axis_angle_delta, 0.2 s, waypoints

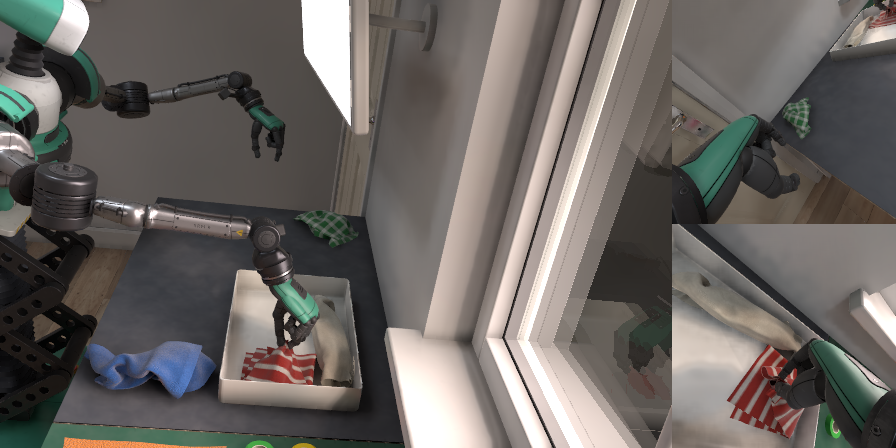R 666 -415 65, -22 -7 -97, 97 -14 -21, 0, tips 14 40 123, 16 57 124, 7 45 63, -10 43 56, -22 42 51. L 588 324 147, 7 -15 -99, -86 49 -14, 31, tips 15 -15 124, 15 -78 125, 6 -43 74, -10 -40 66, -21 -39 60. Base. Camera 620 -1410 808, 10 89 -44, 99 -4 13

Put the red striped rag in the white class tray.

right position: 0.4 -0.1 -0.4; rotation: -0.20 -0.87 -0.44 2.3; thumb: 0.3 1.5 -0.6; index: 0.2 -1.5 -0.6; middle: 0.0 0.0 0.0; ring: 0.0 0.0 0.0; little: 0.0 0.0 0.0
left position: 0.0 0.0 0.0; gripper: 3.1; thumb: 0.0 0.0 0.0; index: 0.0 0.0 0.0; middle: -0.1 0.0 0.0; ring: 0.0 0.0 0.0; little: 0.0 0.0 0.0
base: 0.0 0.0 0.0
